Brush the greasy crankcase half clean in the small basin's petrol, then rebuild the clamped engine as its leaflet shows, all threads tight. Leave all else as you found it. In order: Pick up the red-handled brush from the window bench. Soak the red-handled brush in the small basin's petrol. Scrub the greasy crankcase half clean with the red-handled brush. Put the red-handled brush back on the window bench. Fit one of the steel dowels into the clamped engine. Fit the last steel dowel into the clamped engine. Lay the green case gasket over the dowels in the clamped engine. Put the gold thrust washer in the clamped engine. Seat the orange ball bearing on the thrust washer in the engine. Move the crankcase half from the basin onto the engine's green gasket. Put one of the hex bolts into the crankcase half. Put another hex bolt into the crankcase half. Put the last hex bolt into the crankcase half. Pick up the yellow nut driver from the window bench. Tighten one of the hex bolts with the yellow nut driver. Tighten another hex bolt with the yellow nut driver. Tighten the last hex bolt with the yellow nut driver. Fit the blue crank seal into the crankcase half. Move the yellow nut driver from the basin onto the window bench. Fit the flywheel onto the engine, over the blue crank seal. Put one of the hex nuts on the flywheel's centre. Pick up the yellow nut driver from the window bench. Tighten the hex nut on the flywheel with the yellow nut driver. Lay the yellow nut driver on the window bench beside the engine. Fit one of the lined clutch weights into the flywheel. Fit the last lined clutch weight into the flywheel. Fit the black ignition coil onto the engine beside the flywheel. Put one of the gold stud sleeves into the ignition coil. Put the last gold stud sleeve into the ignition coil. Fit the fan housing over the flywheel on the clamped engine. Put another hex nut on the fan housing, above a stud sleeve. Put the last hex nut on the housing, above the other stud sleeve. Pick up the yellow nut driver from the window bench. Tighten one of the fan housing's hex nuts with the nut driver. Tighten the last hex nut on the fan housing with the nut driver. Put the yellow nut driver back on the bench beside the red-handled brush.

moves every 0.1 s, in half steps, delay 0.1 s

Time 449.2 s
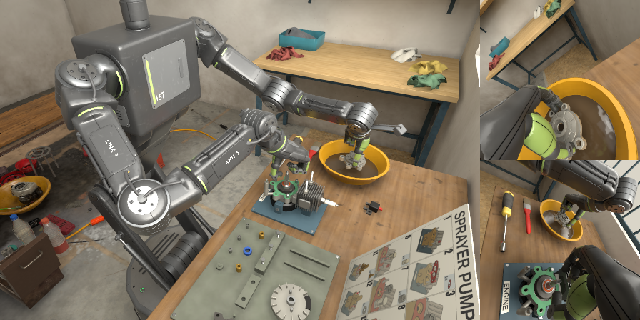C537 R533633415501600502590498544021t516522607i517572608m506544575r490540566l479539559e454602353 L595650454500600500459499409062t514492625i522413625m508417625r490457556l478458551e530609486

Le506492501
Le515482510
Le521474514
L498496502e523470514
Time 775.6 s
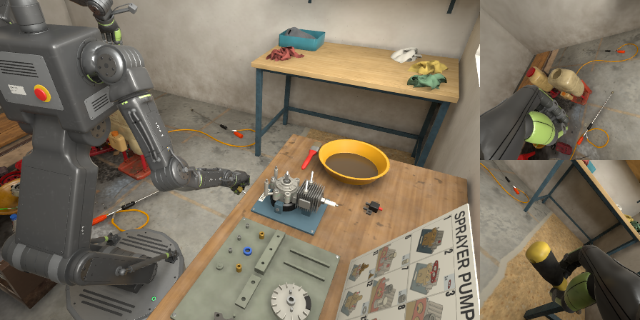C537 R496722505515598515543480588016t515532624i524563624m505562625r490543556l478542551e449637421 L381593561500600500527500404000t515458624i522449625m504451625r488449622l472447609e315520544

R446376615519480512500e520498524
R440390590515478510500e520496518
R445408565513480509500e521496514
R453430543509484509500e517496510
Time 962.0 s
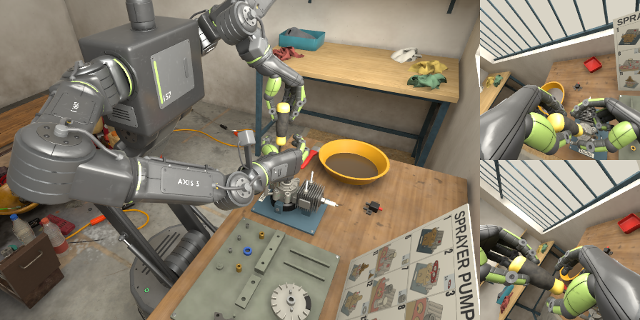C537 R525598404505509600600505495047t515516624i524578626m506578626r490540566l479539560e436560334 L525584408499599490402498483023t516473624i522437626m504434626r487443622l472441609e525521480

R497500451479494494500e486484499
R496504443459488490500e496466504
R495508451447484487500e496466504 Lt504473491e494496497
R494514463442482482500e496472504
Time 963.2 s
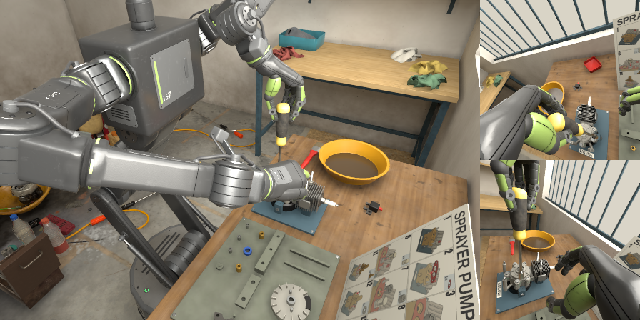C537 R521610376506587550591475533047t515516624i524578626m506578626r490540566l479539560e426552333 L525585408499599490402498483022t517473624i522437626m504434625r487443622l472441609e524520480

R495508489480492482500
hold
R500498504498500500500
hold
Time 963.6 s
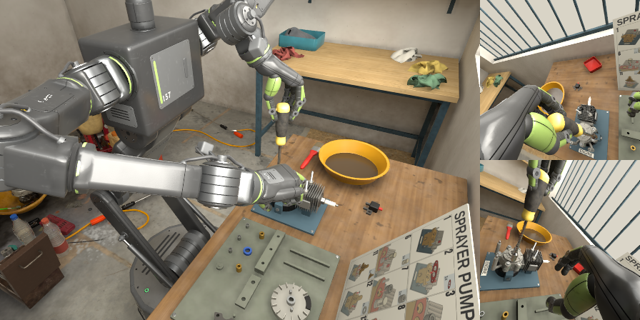C537 R520614371519593531583468546047t515516624i524578626m506578626r490540566l479539560e422553333 L525584408499599490402498483022t517473624i521437626m504434625r487443622l472441609e524520480

R498496504
L498498504502498500500
L494506499506488499500
L492514497510480497500t500474491
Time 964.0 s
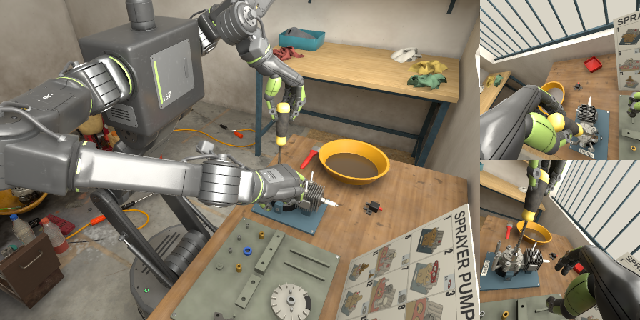C537 R520613371519593530583469546047t515516624i524578626m506578626r490540566l479539560e422553333 L525585408499600491402498482022t517473624i521437626m504434625r487443622l472441609e524520479

L492516495512478497500e489522453
L494514495510478499500e499534456
L496508500506486501500e501524474
hold
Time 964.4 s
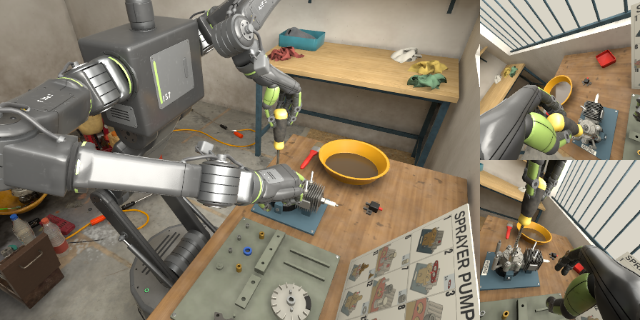C537 R520614371519593531583469546047t515516624i524578626m506578626r490540566l479539560e422553333 L523588406502600499406501466022t516473624i521437626m504434625r487443622l472441609e522524470

hold
hold
L500500502500506500500e506508499
L500502502500510500500e512514501
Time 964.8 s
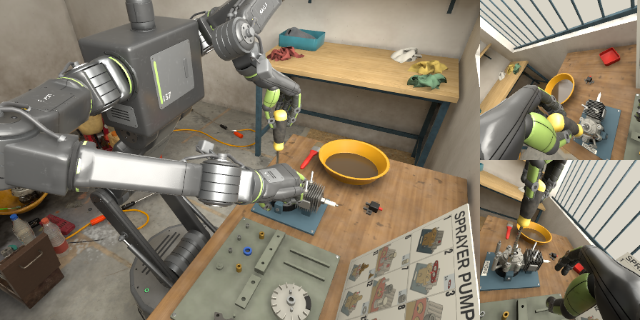C537 R520613371518593530583469546047t515516624i524578626m506578626r490540566l479539560e422553333 L523589407501600500407501465022t516473624i521437626m504434625r487443622l472441609e522525469

L500504504500512500500
L502504504500512500500
L500502504500512500500
L498502504500512500500
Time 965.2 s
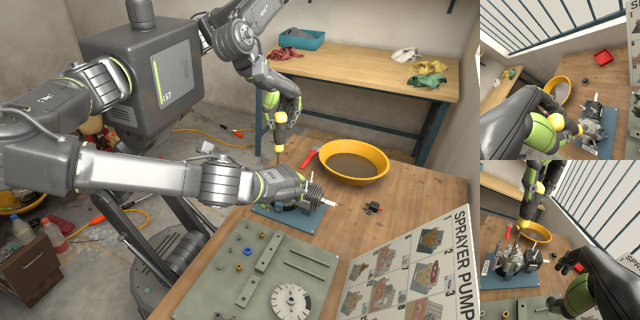C537 R520614371518593531583469546047t515516624i524578626m506578626r490540566l479539560e422553333 L524590407501600500404501473022t516473624i521437626m504434625r487443622l472441609e524527471

hold
hold
hold
L502498504500504500500
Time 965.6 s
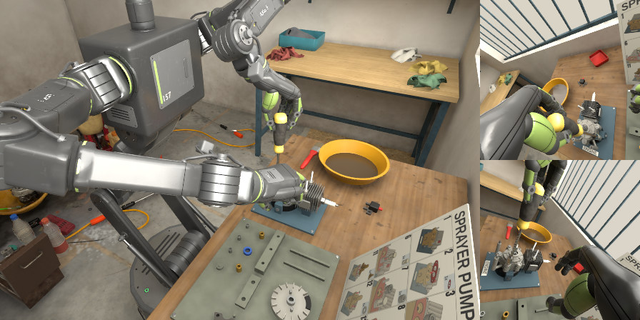C537 R520613371519593530583469546047t515516624i524578626m506578626r490540566l479539560e422553333 L523590407501600500403501478022t516473624i521437626m504434625r487443622l472441609e525527471

L503498506500508500500
L501498508500508500500
L499498506500506500500
hold
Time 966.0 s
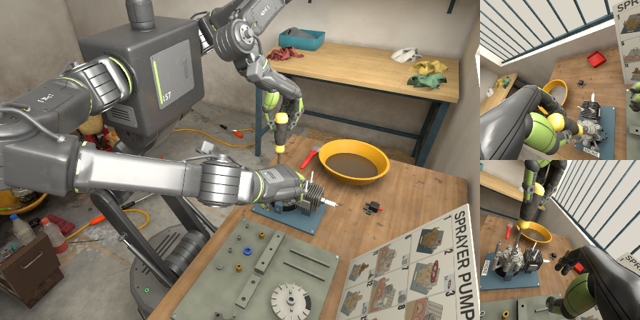C537 R520613371518593531583469546047t515516624i524578626m506578626r490540566l479539560e422553333 L524591407501600500402501482022t516473624i521437626m504434625r487443622l472441609e526527473

L500496502498502500500
Lt499474491m500510497
hold
hold
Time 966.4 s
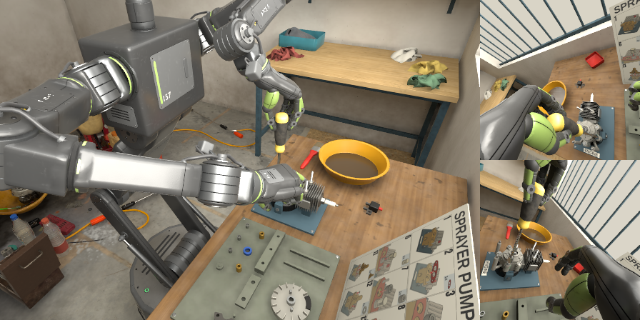C537 R520613371518593531583469546047t515516624i524578626m506578626r490540566l479539560e422553333 L524591407501600500401501484022t516473624i521437626m504434626r487443622l472441609e526527474

L496498502500502500500
L494498499
L494498499500502500500
L496498502500504500500
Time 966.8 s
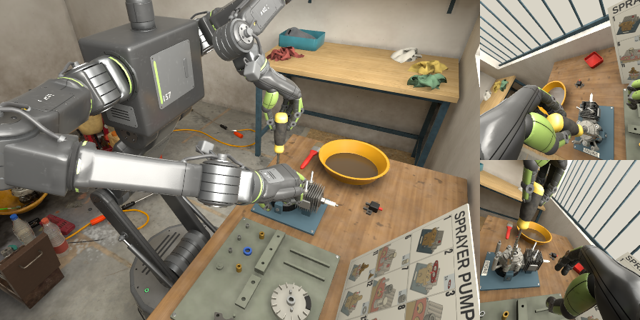C537 R520613371518593530583469546047t515516624i524578626m506578626r490540566l479539560e422553333 L524591407501600500401501485022t514473624i521437626m504434626r487443622l472441609e526527473

hold
L500496504
Lt502474491m501511495
hold
